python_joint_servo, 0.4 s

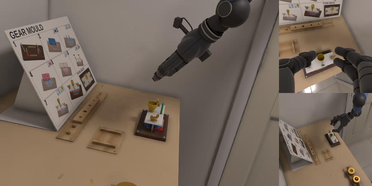R joints 111 55 -119 129 -70 -37 -114, 744 -341 1016, 60 -15 -78, 0 -98 19, 42, tips 0 -33 177, 15 31 178, -15 31 178. Torso joints 729. Base. Camera 438 355 1243, 44 -81 -38, -84 -52 16
arm.servo_j([1.930, 0.951, -2.075, 2.246, -1.225, -0.641, -1.981])
arm.gripper.move(0.042)
arm.move_thumb(0.000, -0.033, 0.177)
arm.move_index(0.015, 0.031, 0.178)
arm.move_middle(-0.015, 0.031, 0.178)
torso.move(0.729)
base.move(0.000, 0.000, 0.000)

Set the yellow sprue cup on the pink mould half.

arm.servo_j([2.084, 0.938, -2.101, 2.309, -1.299, -0.522, -1.895])
arm.move_middle(-0.015, 0.032, 0.178)
torso.move(0.728)
